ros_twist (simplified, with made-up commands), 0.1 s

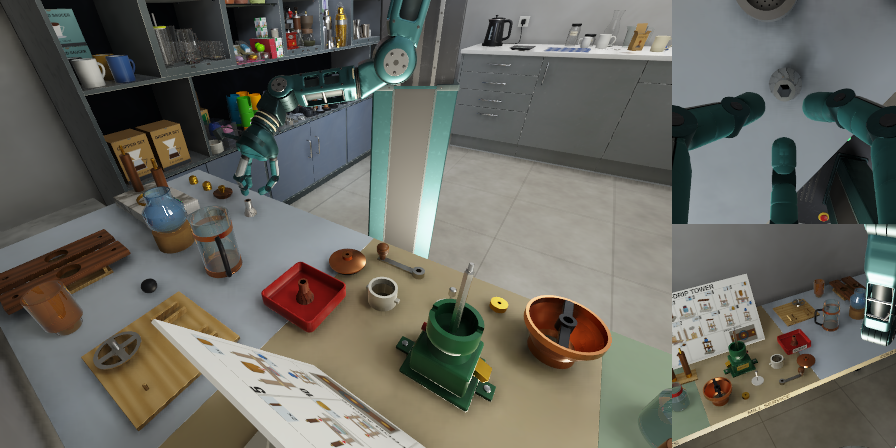R 203 -403 79, 9 -28 -96, -94 30 -17, 31, tips 0 -24 153, 20 12 152, -21 12 152. Base. Camera 873 -66 447, -81 -15 -56, -16 99 -3

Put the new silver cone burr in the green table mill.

twist: {linear: {x: 0.013, y: -0.040, z: -0.043}, angular: {x: 0.58, y: 0.18, z: 0.19}}
gripper: {position: 0.031}
thumb: {thumb_x: 0.000, thumb_y: 0.000, thumb_z: 0.000}
index: {index_x: 0.000, index_y: 0.000, index_z: 0.000}
middle: {middle_x: 0.000, middle_y: 0.000, middle_z: 0.000}
cmd_vel: {linear: {x: 0.000, y: 0.000}, angular: {z: 0.00}}
